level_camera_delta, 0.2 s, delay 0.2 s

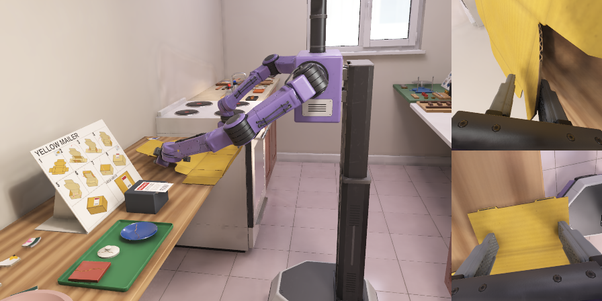R -11 584 1946, 0 100 0, 97 0 -23, 93. L -317 541 1666, -42 36 83, -37 77 -52, 36. Base. Camera 1439, -1 30 95, 100 5 0

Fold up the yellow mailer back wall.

R499508501500501499501 L533449511504528524497 B500500500
